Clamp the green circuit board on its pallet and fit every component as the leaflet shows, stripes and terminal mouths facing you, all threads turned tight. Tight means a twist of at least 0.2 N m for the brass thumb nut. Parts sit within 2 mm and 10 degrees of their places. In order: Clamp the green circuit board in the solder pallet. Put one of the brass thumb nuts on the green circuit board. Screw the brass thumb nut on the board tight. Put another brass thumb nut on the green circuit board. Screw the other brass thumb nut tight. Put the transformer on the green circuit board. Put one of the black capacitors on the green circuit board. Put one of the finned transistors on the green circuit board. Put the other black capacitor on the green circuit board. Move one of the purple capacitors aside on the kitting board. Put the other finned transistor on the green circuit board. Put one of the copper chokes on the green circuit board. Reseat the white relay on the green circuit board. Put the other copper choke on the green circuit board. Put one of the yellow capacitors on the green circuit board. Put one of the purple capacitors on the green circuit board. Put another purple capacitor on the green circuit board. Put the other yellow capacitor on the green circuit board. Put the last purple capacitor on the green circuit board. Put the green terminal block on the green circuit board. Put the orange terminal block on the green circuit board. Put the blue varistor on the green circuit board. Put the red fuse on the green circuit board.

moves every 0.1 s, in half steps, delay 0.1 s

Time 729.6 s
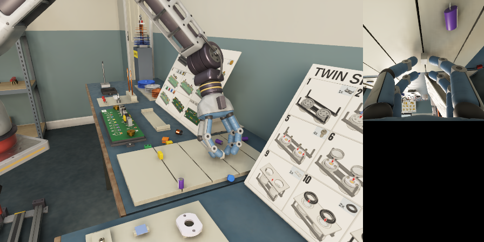C522 R530572387517587453594500534018t518483647i518518647m482517647r482482647e452452404

Rt500506500i500495500m500494500r500505500
Rt500505500i500495500m500494500r500505500
Rt500505500i500495500m500494500r500505500
Rt500500499i500500499m500494499r500505500
Ri500500499m500494499r500505500
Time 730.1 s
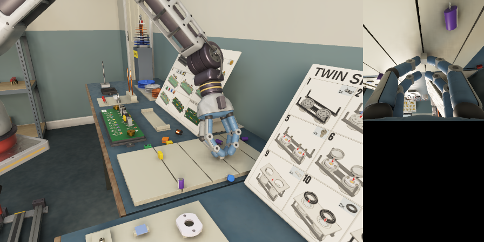C522 R530572387517587453594500534010t518488647i518514647m482508647r482489647e452452404

Rr500505500
Rr500505500
Rt500505498i500492497m500493497r500507497
Rt500511495i500484493m500486492r500514492
Rt500515493i500478490m500479488r500520488
